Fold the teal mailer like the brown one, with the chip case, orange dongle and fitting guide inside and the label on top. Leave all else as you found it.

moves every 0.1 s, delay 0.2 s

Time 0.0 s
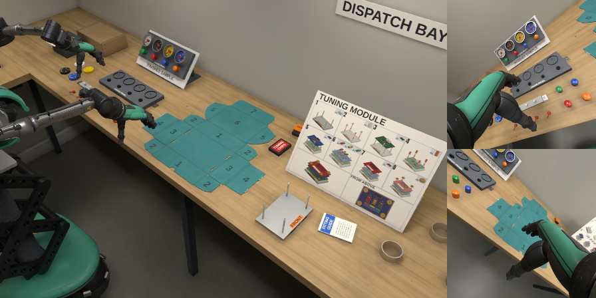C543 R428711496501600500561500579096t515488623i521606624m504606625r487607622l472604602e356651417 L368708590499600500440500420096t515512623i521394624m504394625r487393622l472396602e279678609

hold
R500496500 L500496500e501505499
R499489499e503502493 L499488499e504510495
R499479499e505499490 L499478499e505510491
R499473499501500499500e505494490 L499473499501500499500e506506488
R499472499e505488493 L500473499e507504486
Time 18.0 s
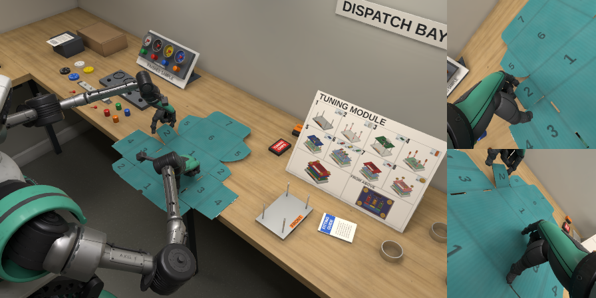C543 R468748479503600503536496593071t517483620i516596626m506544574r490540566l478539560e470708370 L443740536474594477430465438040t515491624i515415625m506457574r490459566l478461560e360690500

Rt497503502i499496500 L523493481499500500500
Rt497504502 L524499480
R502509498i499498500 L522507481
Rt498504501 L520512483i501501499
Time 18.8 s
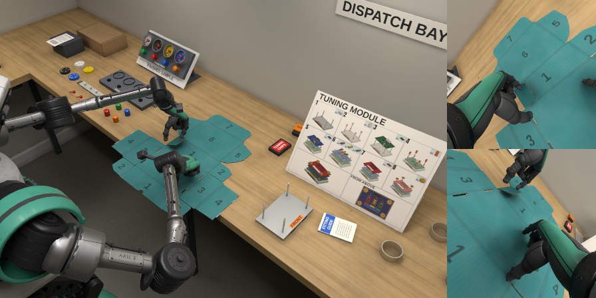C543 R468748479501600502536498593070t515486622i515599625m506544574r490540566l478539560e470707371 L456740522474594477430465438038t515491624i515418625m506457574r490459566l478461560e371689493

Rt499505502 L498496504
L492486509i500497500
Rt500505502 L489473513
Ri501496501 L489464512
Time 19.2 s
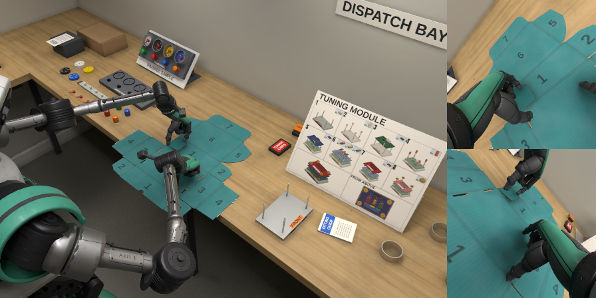C543 R468748479501600502537498593069t515487623i515599626m506544574r490540566l478539560e470707371 L457741522474594477430465438039t515491624i516417625m506457574r490459566l478461560e371689493

L492463510
Rt500505502 L495469507
L498483504i500501500
hold
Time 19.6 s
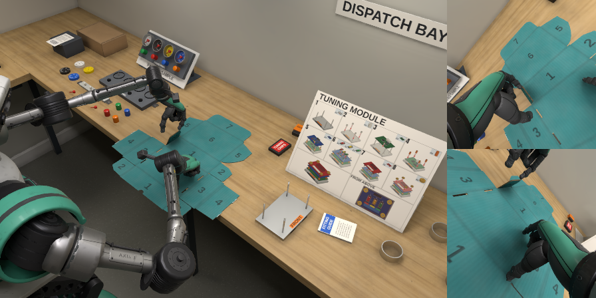C543 R468748479501600502537498593069t515487623i515599626m506544574r490540566l478539560e470707371 L452728526474594477430465438040t515491624i516415625m506457574r490459566l478461560e368685497

Rt500505502
hold
hold
hold
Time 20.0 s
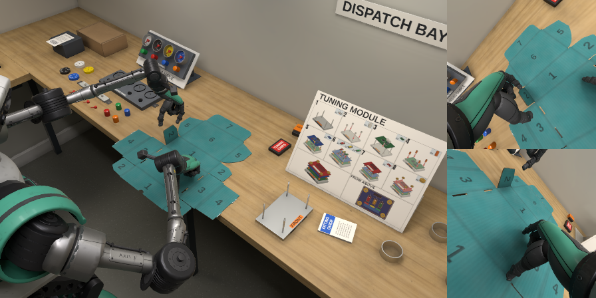C543 R468748479501600502537498593069t515487623i515599626m506544574r490540566l478539560e470707371 L452725527474594477430465438040t515491624i516416625m506457574r490459566l478461560e368684497

hold
Rt500506502 L502501502
hold
L502501502
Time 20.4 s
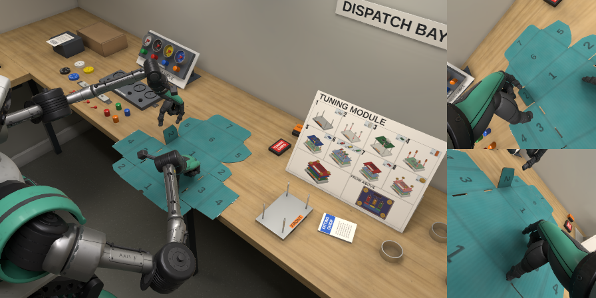C543 R468748479501600502537498593069t515487623i515599626m506544574r490540566l478539560e470707371 L452725527474594477430465438040t515491624i516416625m506457574r490459566l478461560e368684497

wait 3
Rt499506502
Ri501497501
Lt500501500i500499500
R502504500 L494501494502501498500t500507500i500493500e484506509
R502499501497498501500 L485502484504503495500t500512500i500488500e464516516
R500495505498492500500 L474502473507505492500t500516500i500484500
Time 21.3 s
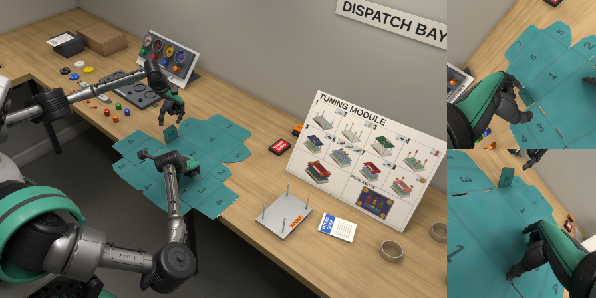C543 R468748479501600502537498593068t515488623i515599626m506544574r490540566l478539560e470707371 L452725527474594477430465438040t515491624i516415625m506457574r490459566l478461560e367684498

R496494509499484500500t500503501i500498500 L468501466508505489500t500516498i500485498
R494493512500478500500t500497499i500500499 L463500460509506488500
R493495516500472500500t500495499i499507498 L460502453509506488500
R493497519500467500500i499509498 L460504446509506488500
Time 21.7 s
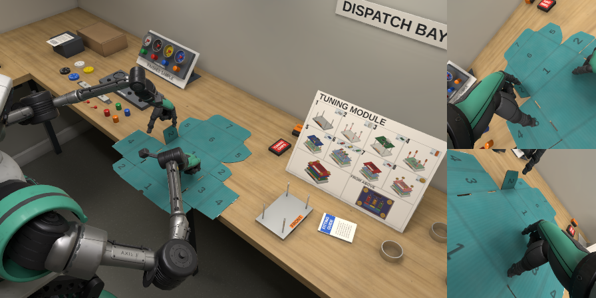C543 R468747481501600500523500597061t515493625i516596626m506544574r490540566l478539560e471705374 L442726516485598488423481440067t515509624i515397625m506457574r490459566l478461560e344694504

R492499522500463500500i499508498 L470510439506504491500e462513497
R492499522500463500500t501498500 L482515436e487513494
R492500522501463500500 L491518434500499499500e507516492
R493501520501465500500 L494519433e517520489
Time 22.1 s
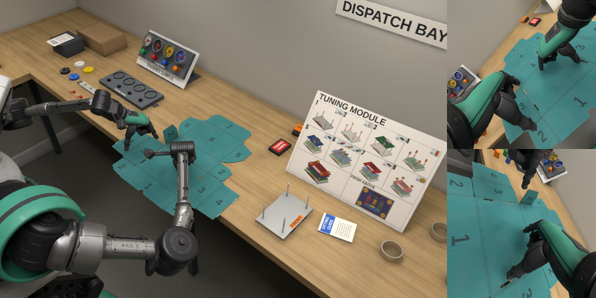C543 R464746490501600499471501596070t515488623i515603624m506544574r490540566l478539560e470702384 L428729492499600500417499444070t515512623i515399625m506457574r490459566l478461560e329700504

R494505515501473500500 L494519432500498501500e522522486
R496508510501483500500 L493519434500498500500e525523483
R498511504500492500500 L492524440502498497500e518523481
R500511501 L491531448506499492500e508524481
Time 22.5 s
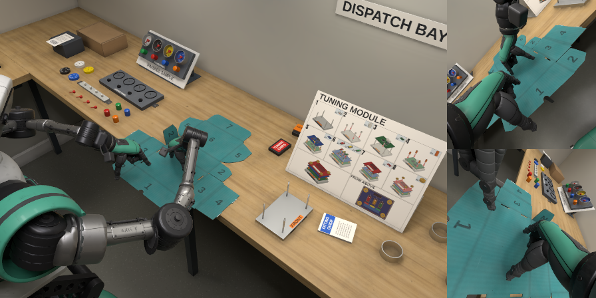C543 R462747496501600499439501579070t516488623i515602625m506544574r490540566l478539560e465700397 L426735469499600500419499442070t515512623i516399625m506457574r490459566l478461560e336708498

R500508500i501504499 L490542464513499483500e490522483
R500508499t499501500 L490553479518499476500e478521485
Ri501505498 L495555496519500475500e477517488
L504549506516501478500e486513489
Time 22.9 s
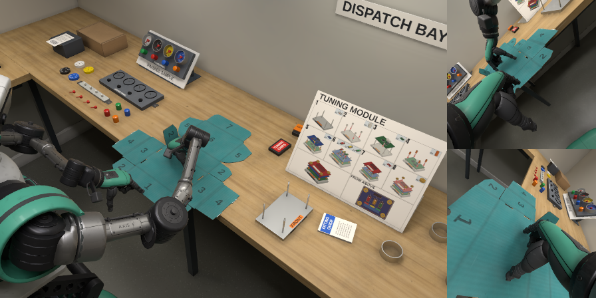C543 R461749497500600500435500576071t516487623i515603625m506544574r490540566l478539560e464700399 L423749450516598512421520441070t515512623i516399625m506457574r490459566l478461560e335717491

Rt499502501i501505499 L512532515511501485500e495506495
Ri501506498 L515513518506501492500
Ri501506498 L512494514
Ri501505498 L505484508500500500500
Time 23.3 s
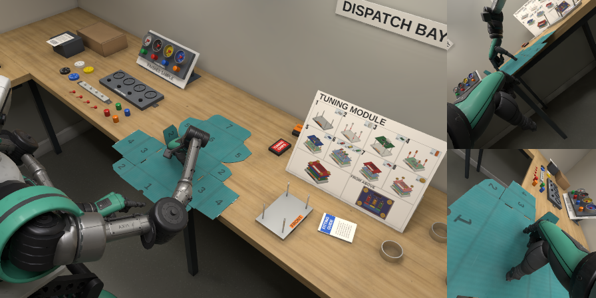C543 R461749497500600500435500576072t515487623i515604624m506544574r490540566l478539560e465700399 L425766453541586530431550449070t515512623i516399625m506457574r490459566l478461560e331720489

Rt499503501i501503499 L502476503498500502500
L501473502498500503500
Ri501503499 L505470505497500504500i500494498e506490509
Rt499503501 L508471509496500506500i499491497e509487510
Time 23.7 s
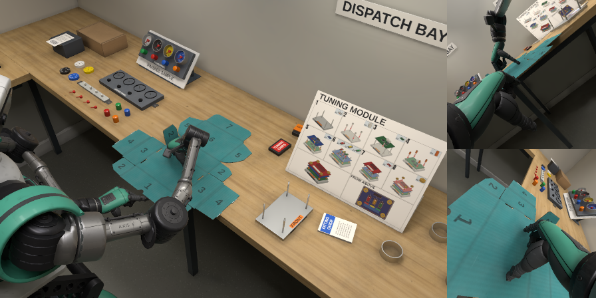C543 R461749497501600500435501576073t515487623i515607623m506544574r490540566l478539560e464700399 L427759456540587529430550449069t515512623i516400626m506457574r490459566l478461560e331718491

Ri501501500 L511472514494499508500i499489496e510486511
L513473516492499510500i499487495
Rt504504501i501498501 L516476519491499512500i499487495
Rt506504501i502497501 L518479521490500513500i499487495
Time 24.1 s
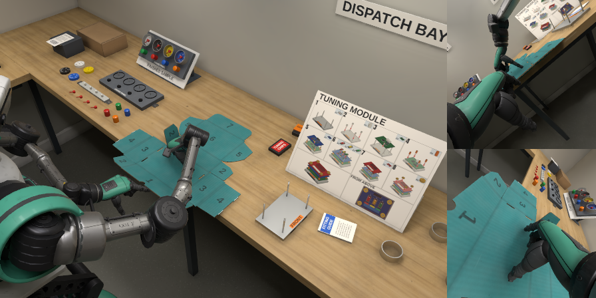C543 R461749497502600499435501576074t511487622i515609622m506544574r490540566l478539560e464700399 L429748459532592523426540446069t515512623i516400626m506457574r490459566l478461560e335713495

Ri502496502 L520483523490500513500
Rt507504502 L521486524490500513500i500488495
R500507499500500501500t507504502i501495502 L521491525490500514500i500489495e520485505
Rt508504501i501494502 L521495524490500513500i500489495e520486504
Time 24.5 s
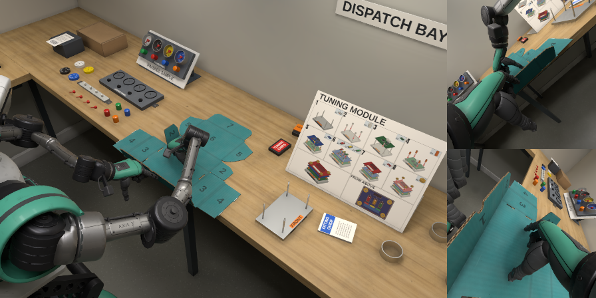C543 R461749497502600500435501576074t512487622i515609622m506544574r490540566l478539560e464700399 L436741467513599509420516442071t515512623i515395624m506457574r490459566l478461560e341708498

Ri501494502 L517500520492499510500
Rt508505501i501494502 L512504514494499507500i500491496
L507507508497500504500
Ri501493503 L504510505i500493497
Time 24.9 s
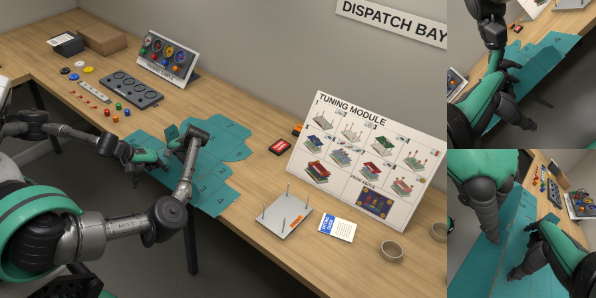C543 R462749498501600500435501576074t513487622i516608623m506544574r490540566l478539560e464700400 L442740473499600499419499441073t515512623i515392623m506457574r490459566l478461560e348704498

Rt509504501 L502511503i501494497
Ri501493503 L502511503499499501500
Ri501493502 Li502495498
L501510504i503496499
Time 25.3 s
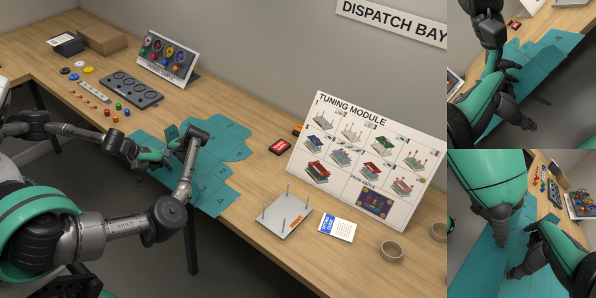C543 R461749497502600500435501576071t515489623i515606623m506544574r490540566l478539560e464700400 L443741474499600499419498441073t515512623i513391622m506457574r490459566l478461560e348705498

Li503497499
R501508498 Li503498499
Li503498500
Rt506502500i501498501 Li503499500
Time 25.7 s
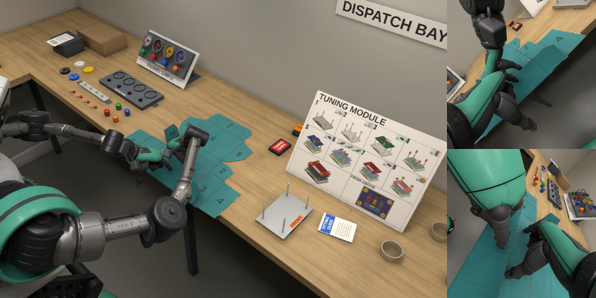C543 R461749498501600501435500576069t517489623i515603625m506544574r490540566l478539560e464700399 L443741474500600499419499441073t515512623i514391622m506457574r490459566l478461560e347705498

Ri501499500
Li503499500
Ri501499500 Li503500500
Rt505502500i501500500 Li504501501
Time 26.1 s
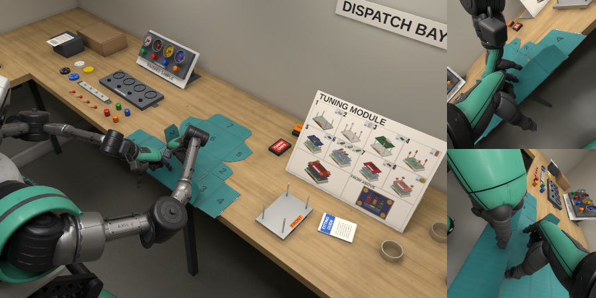C543 R461749497501600500435500576069t517489622i515603624m506544574r490540566l478539560e464700399 L443741474500600499420500441073t515512623i515393623m506457574r490459566l478461560e347705498

Rt504502500 Li504503501
Rt503502500i501501500 Li504505502
Rt502502500 Li503506502
Rt501502501i501501500 Li502507503
Rt500502501 Li502508502
Rt503502501i501500500 Li501508502
Rt501502500
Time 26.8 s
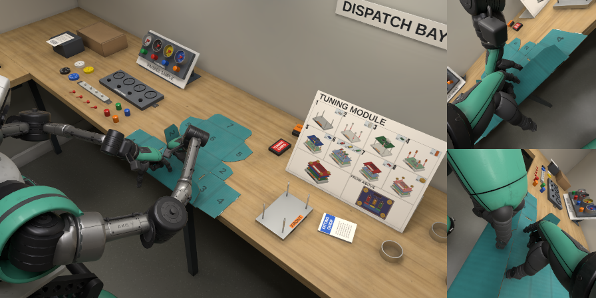C543 R461749497501600500435501576069t516490622i515605624m506544574r490540566l478539560e464700399 L443741474500600499419499441070t515512623i517398625m506457574r490459566l478461560e347705498

Li499502501
Rt501502500i500501500 Li499501500
Rt503502501
Rt500502501 Li499500500
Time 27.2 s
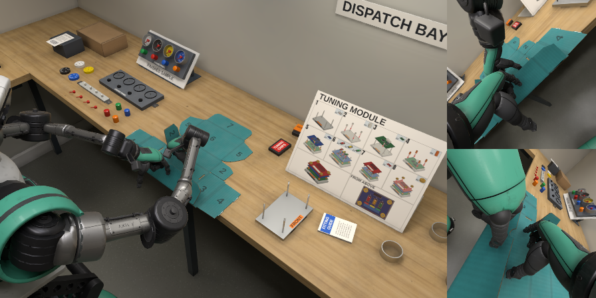C543 R461749497501600500435501576069t516490622i515605624m506544574r490540566l478539560e464700399 L443742474498600498419498441066t515512623i517407627m506457574r490459566l478461560e348705498

Rt502502501 Li498498500
Rt500502500
Rt503502500 Li498497499
Rt500502500
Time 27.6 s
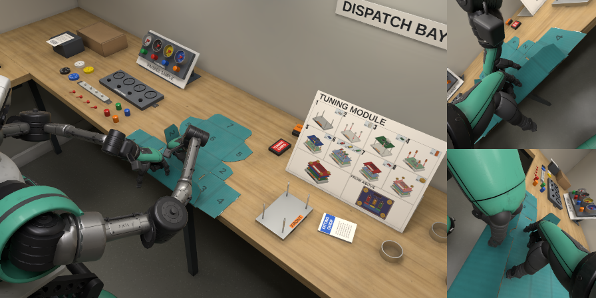C543 R461749497501600500435501576069t516490623i515606624m506544574r490540566l478539560e464700399 L443742474498600498419497441065t515513623i517408627m506457574r490459566l478461560e348705498

Rt502501500 Li498496499
Rt502501501 Li498495499
hold
Rt501501501i501500500 L500505503i498495499
Rt498502500 Li498495499
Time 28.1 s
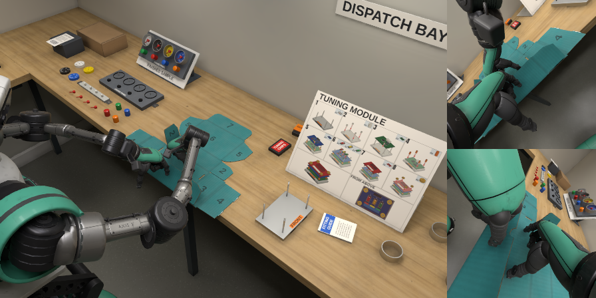C543 R461749497501600500435501576069t516490623i515606624m506544574r490540566l478539560e464700399 L443742474498600498419497441065t515513623i516408627m506457574r490459566l478461560e348705498

Rt502501500 Li498494499
hold
Rt502501500 Li499494498
Rt498502500i501499500 Li499493498
Rt503501500 L500506504i499492498
L500507503
